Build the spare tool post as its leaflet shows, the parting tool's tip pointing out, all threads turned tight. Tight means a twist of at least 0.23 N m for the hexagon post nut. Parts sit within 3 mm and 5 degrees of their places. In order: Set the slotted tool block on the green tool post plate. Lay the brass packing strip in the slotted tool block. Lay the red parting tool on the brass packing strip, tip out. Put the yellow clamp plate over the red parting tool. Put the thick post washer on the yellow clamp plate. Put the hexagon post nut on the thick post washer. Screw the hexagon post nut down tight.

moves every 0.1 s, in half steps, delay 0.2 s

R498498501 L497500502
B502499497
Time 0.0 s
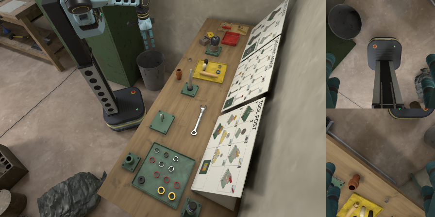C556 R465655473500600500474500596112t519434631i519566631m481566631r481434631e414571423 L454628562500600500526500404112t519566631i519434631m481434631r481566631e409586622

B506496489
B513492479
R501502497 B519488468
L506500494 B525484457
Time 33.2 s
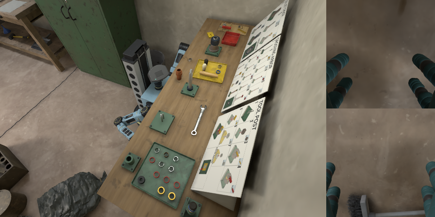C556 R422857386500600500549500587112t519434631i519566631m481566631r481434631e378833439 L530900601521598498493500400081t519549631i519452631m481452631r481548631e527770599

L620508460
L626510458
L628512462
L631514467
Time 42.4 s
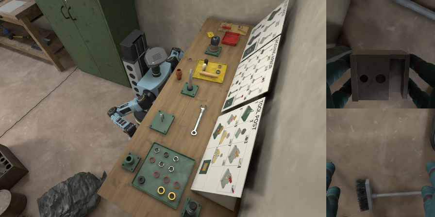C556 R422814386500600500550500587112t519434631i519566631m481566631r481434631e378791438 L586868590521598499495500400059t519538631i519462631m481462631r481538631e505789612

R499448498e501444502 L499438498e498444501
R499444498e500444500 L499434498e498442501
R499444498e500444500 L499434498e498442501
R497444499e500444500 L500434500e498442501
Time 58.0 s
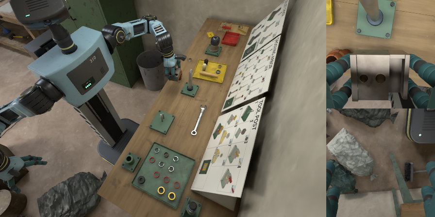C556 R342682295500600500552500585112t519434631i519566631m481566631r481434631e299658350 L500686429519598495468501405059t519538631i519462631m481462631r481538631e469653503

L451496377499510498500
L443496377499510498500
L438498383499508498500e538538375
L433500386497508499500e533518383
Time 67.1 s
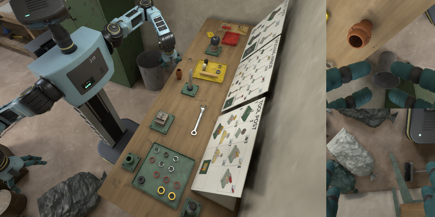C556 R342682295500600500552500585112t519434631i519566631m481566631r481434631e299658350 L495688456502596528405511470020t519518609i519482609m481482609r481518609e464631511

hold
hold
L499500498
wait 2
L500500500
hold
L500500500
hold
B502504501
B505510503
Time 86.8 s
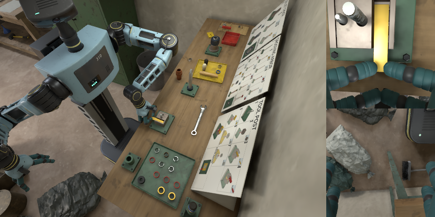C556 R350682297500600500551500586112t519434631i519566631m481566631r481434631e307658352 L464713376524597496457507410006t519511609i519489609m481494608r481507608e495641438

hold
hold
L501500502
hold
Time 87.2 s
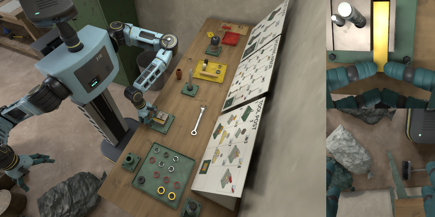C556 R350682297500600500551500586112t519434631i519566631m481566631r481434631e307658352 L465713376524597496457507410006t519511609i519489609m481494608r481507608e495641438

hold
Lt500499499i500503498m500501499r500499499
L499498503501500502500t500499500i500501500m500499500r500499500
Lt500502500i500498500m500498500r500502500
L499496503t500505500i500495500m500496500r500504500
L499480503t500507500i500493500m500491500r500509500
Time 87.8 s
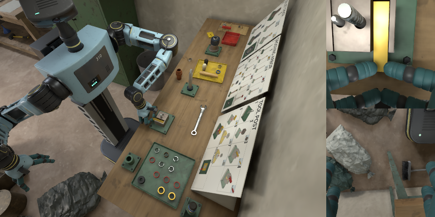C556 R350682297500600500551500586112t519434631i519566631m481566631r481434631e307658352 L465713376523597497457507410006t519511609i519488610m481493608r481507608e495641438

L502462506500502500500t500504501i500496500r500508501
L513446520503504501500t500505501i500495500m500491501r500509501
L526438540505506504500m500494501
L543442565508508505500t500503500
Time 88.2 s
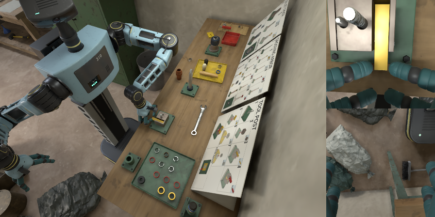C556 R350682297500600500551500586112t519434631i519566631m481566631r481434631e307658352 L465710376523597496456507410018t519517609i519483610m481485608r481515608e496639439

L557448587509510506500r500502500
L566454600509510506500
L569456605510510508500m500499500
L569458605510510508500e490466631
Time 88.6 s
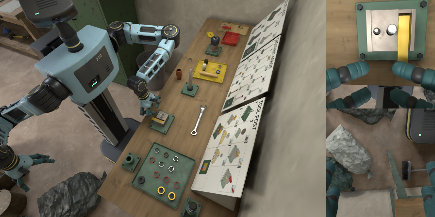C556 R351682297500600500551500586112t519434631i519566631m481566631r481434631e307658352 L474700388520598499451509413024t519520609i519480610m481481609r481520609e499633455

L570458607512510507500e480472630
L570458607512510507500
L570460607512510507500
L570460607510510508500
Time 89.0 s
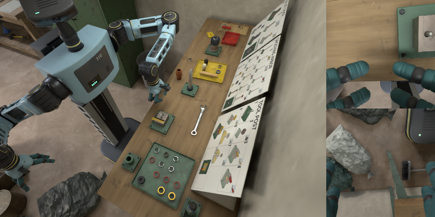C556 R351682297500600500551500586112t519434631i519566631m481566631r481434631e307658352 L484694403517599502446511416024t519520609i519480610m481480609r481520609e497629476

L570460607510510508500
L567460602510510508500
L562462598510510508500
L553468585509508506500
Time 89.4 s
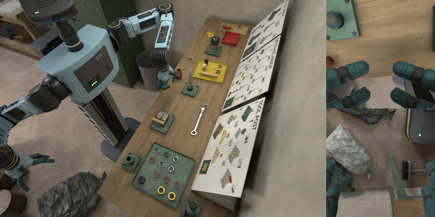C556 R351682297500600500551500586112t519434631i519566631m481566631r481434631e307658352 L495687420512599506441513420024t519520609i519480610m481480609r481520609e489628494

L545474569508508505500
L530484545
hold
hold
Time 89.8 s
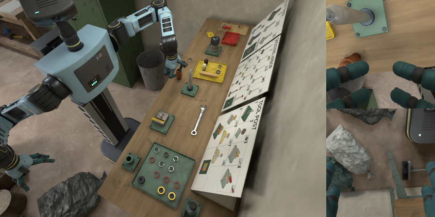C556 R350682297500600500551500586112t519434631i519566631m481566631r481434631e307658352 L504682434509599510436513424024t519520609i519480610m481480609r481520609e483629503

hold
hold
L498498501
B501503501
B503510503
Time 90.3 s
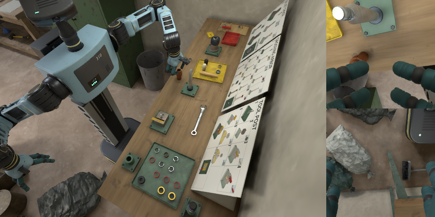C556 R351682297500600500551500586112t519434631i519566631m481566631r481434631e307658352 L505681435509599511436514424024t519520609i519480610m481480609r481520609e482629503

B506519506
B509527509
L507504507 B511535511
B513541513
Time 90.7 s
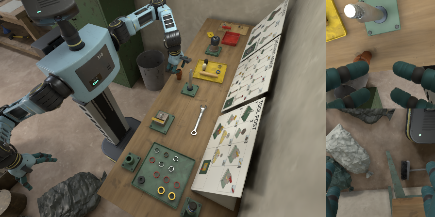C556 R356683300500600500550499587112t519434631i519566631m481566631r481434631e314658356 L508681439509599511437515424024t519520609i519480610m481480609r481520609e487629510

B515547516
B516552518
B518557519
B519561520
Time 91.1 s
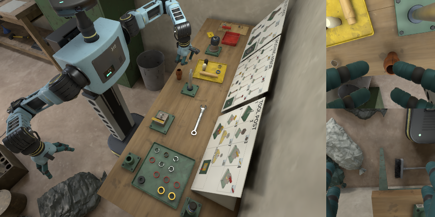C556 R379683314500600500545500589112t519434631i519566631m481566631r481434631e332658367 L524681461509599512441514420024t519520609i519480610m481480609r481520609e498629529

B520565521
B520567521
B521567522
B521567522
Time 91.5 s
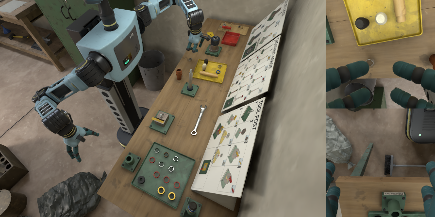C556 R403682331500600500540500591112t519434631i519566631m481566631r481434631e357658383 L540681486508599512446514417024t519520609i519480610m481480609r481520609e512629555

B520567522
B520565521
B519562520
B518558519
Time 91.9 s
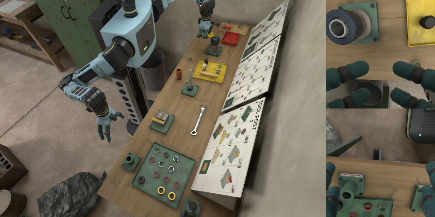C556 R431682354500600500534500594112t519434631i519566631m481566631r481434631e381658402 L558681517507599512451514414024t519520609i519480610m481480609r481520609e525629584

B517554518
B515549516
B513543514
B512536512
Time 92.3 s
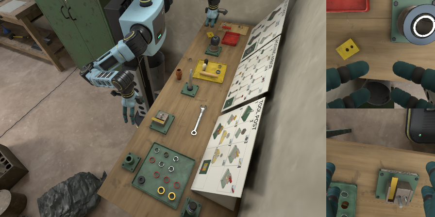C556 R456682377500600500528500596112t519434631i519566631m481566631r481434631e400658419 L572682548506599513457514411024t519520609i519480610m481480609r481520609e533629608

B510529509
L497498495500500500500 B507522507
B504514505
hold
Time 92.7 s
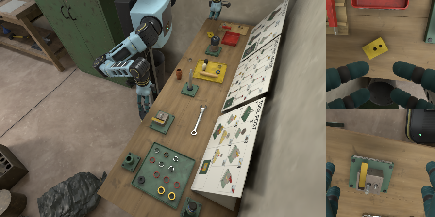C556 R467682388500600500526500597112t519434631i519566631m481566631r481434631e410658429 L578682562506599513459514410024t519520609i519480610m481480609r481520609e538629622

hold
hold
hold
hold
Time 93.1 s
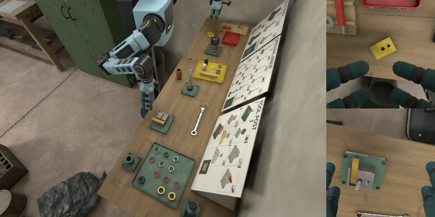C556 R468682389500600500525500597112t519434631i519566631m481566631r481434631e412658430 L579681564506599513460514410024t519520609i519480610m481480609r481520609e538629624

hold
L515514516
L532528527
L552546543
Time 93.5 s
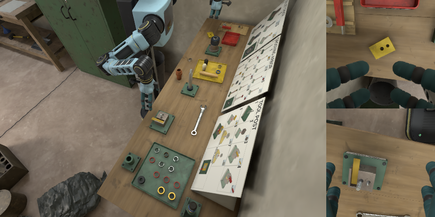C556 R469682389500600500525500597112t519434631i519566631m481566631r481434631e412658430 L579681564506599513460514410024t519520609i519480610m481480609r481520609e538629624

L564558554
L572566563
L576568565
L573564564
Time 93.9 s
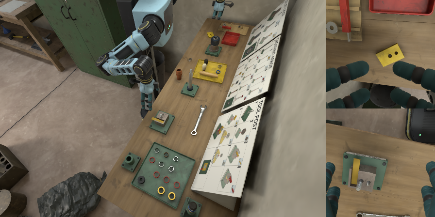C556 R468682389500600500525500597112t519434631i519566631m481566631r481434631e412658430 L589690572505599513460513410024t519520609i519480610m481480609r481520609e538631624

L567560559
L557552551
L546542541
L530526528
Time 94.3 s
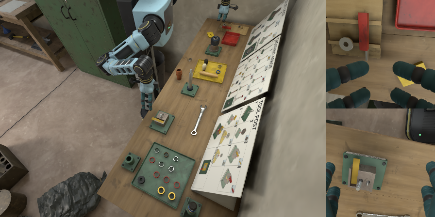C556 R469682389500600500525500597112t519434631i519566631m481566631r481434631e412658430 L599699581504599512460513409024t519520609i519480610m481480609r481520609e540633623

L517514515
L506504506
hold
hold
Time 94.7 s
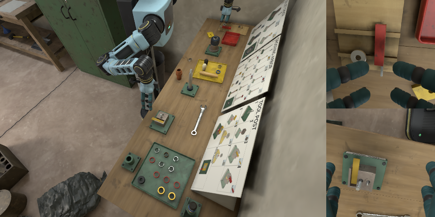C556 R469682389500600500525500597112t519434631i519566631m481566631r481434631e412658430 L604704585505599513460514410024t519520609i519480610m481480609r481520609e541633622

hold
hold
hold
L497498499
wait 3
L488516508498500501500
L479532516495502503500
L474544522492504503500
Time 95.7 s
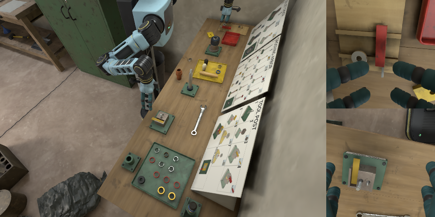C556 R469682389500600500525500597112t519434631i519566631m481566631r481434631e412658430 L604704585506599513460514410024t519520609i519480610m481480609r481520609e541633622

L475548524492506503500
L480546520
L487542516496504501500
L492536510
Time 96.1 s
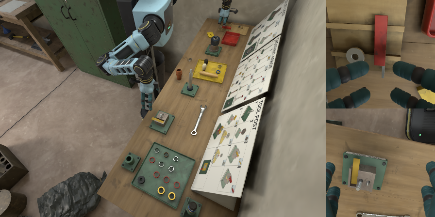C556 R468682389500600500525500597112t519434631i519566631m481566631r481434631e412658430 L600712588504600509457510410024t519520609i519480610m481480609r481520609e537635624

L496530505
L498522501
L498518501t500495500i500506500m500505500r500495500
L500512500
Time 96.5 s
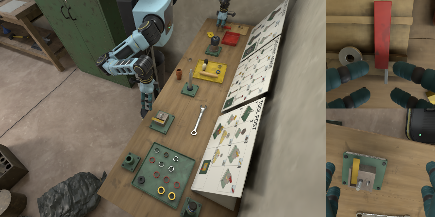C556 R469682389500600500525500597112t519434631i519566631m481566631r481434631e412658430 L600717590504600508456509411024t519520609i519480610m481480609r481520609e537636624

L500508500500500500500t500495500m500505500r500495500
Lt500495500i500506500m500505500r500495500
Lt500499500i500503500m500505500r500495500
L498500501i500500499m500505500r500495500
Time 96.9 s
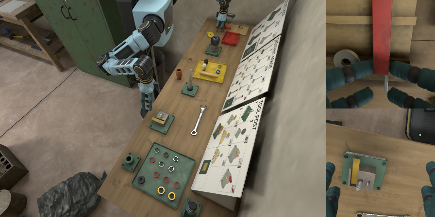C556 R469682389500600500525500597112t519434631i519566631m481566631r481434631e412658430 L600719590504600508456508411013t519515610i519486610m481485609r481514609e538636624

Lt500501499m500505500r500495500
Lm500505500r500495500
Lm500505500r500495500
Lt500499500m500500499r500500499
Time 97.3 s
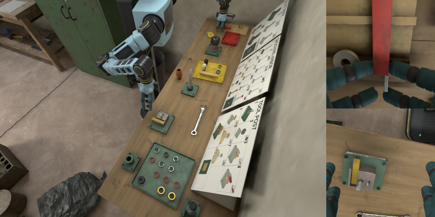C556 R469682389500600500525500597112t519434631i519566631m481566631r481434631e412658430 L600719590504600508456508411014t519516609i519485609m481491609r481509609e538636624

Lt500496498i500506497m500504497r500497497
Lt500493496i500511493m500508493r500492493
Lt500492494i500513491m500511491r500489491
L500492500m500509492r500491492
L498480501t500492495i500512492m500509493r500491493
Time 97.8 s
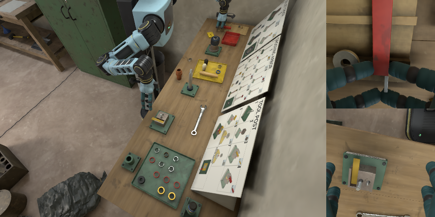C556 R469682389500600500525500597112t519434631i519566631m481566631r481434631e412658430 L600719590504600508456508411011t519514608i519487609m481495607r481505607e538636624

L497462499
L495442496500496500500
L488424486500494500500
L477406472500492500500
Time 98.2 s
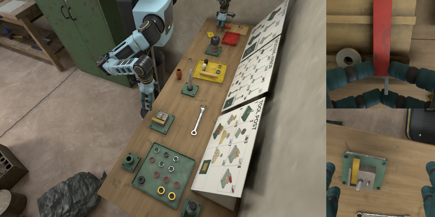C556 R469682389500600500525500597112t519434631i519566631m481566631r481434631e412658430 L600716590504600508456508411010t519514608i519487609m481495607r481505607e536635625

L460404450500490500500
L441414428500490500500
L427434409500488500500
L415456400501488502500e513488494
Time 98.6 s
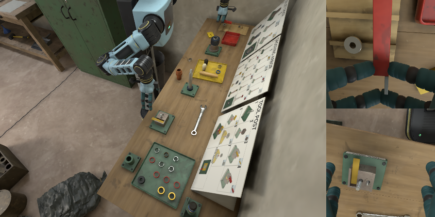C556 R469682389500600500525500597112t519434631i519566631m481566631r481434631e412658430 L594700583504600508461509408010t519514608i519487609m481495607r481505607e534633626

L412470395499488503500e525490486
Re498496501 L410478392499488503500e535490480
L409480390498488501500e541492471
L409478390498488501500e554494462
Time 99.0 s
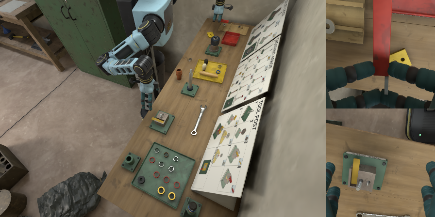C556 R468682389500600500525500597112t519434631i519566631m481566631r481434631e411657430 L583694569503600508467509406010t519514608i519487609m481495607r481505607e536632625

L407480391498488501500e563490450
L410480392498488501500
L407480391498490501500
L409480390498490501500
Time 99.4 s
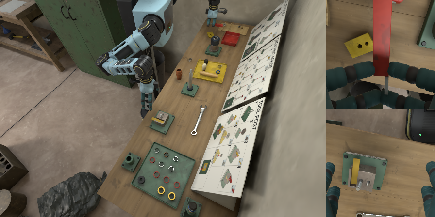C556 R468682389500600500525500597112t519434631i519566631m481566631r481434631e411657430 L568691551503600508473509404010t519514608i519487609m481495607r481505607e546630618

L408480393498490501500
L413480397499488503500e575482389
L420482407498490501500
L431486421498490501500
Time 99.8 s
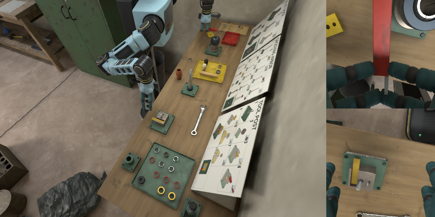C556 R469682389500600500525500597112t519434631i519566631m481566631r481434631e411657430 L554688533503600509479509403010t519514608i519487609m481495607r481505607e559628602

L448490443
L469494468
L484496487
hold
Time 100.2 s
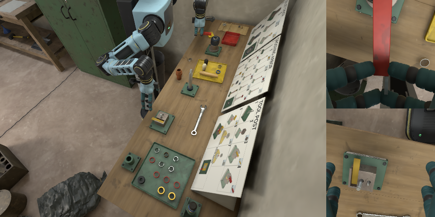C556 R468682389500600500525500597112t519434631i519566631m481566631r481434631e411657430 L543685520502600509484509402010t519514608i519487609m481495607r481505607e565626589

hold
hold
hold
B499496499
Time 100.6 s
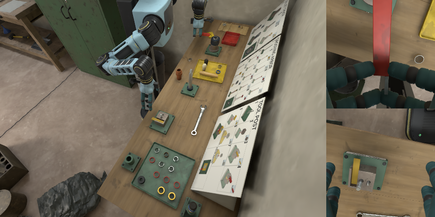C556 R469682389500600500525500597112t519434631i519566631m481566631r481434631e411657430 L543685520501600508484508402010t519514608i519487609m481495607r481505607e566626588

B496490496
B494482494
B491475491
B489468489
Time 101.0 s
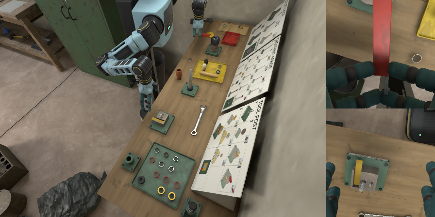C556 R465682386500600500526500597112t519434631i519566631m481566631r481434631e408657427 L541686516501600508483508402010t519514608i519487609m481495607r481505607e564626583

B486462486
B484456484
B482451482
B481446481
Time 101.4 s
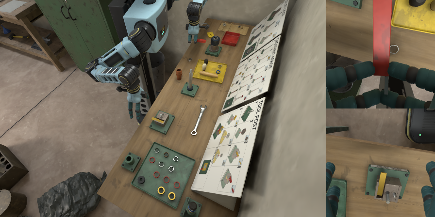C556 R448682370500600500531500595112t519434631i519566631m481566631r481434631e395657415 L529685496502600508478508403010t519514608i519487609m481495607r481505607e557626565

B479442480
Li500512491 B478440479
B477438477
B477436477
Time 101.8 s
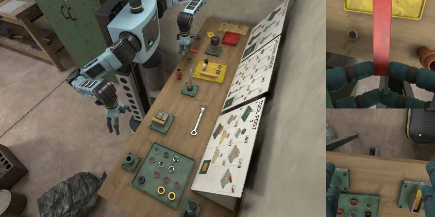C556 R426682352500600500536500593112t519434631i519566631m481566631r481434631e374657398 L515685473502600508473508404010t519514608i519487609m481495607r481505607e545626538

B477436477
B477436477
B477437477
B478440478
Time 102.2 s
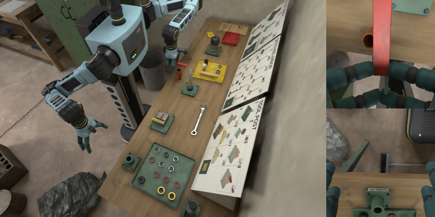C556 R394682328500600500543500590112t519434631i519566631m481566631r481434631e349657381 L492685442503600508465508407010t519514608i519487609m481495607r481505607e529626509

B479443480
B480446481
B482451482
B484456484
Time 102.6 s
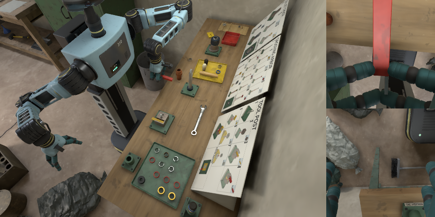C556 R371682313500600500548500588112t519434631i519566631m481566631r481434631e325657367 L474685422503600508460508409010t519514608i519487609m481495607r481505607e513626483

B487462487
B489468489
B491475491
B494482493
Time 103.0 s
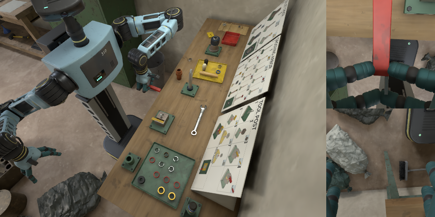C556 R350683302500600500552500586112t519434631i519566631m481566631r481434631e309657358 L459685406504600508456508410010t519514608i519487609m481495607r481505607e502626467

B496490496
hold
hold
hold
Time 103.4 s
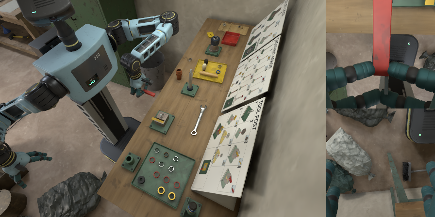C556 R346683300500600500553500585112t519434631i519566631m481566631r481434631e304657356 L455685403504600507455508411010t519514608i519487609m481495607r481505607e498626462

hold
hold
hold
hold
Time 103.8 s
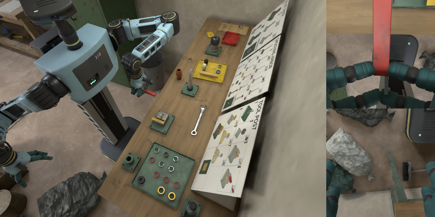C556 R346682300500600500553500585112t519434631i519566631m481566631r481434631e304657356 L456685403504600507455508411010t519514608i519487609m481495607r481505607e498626461

hold
L506500491
L511500476
L518502455
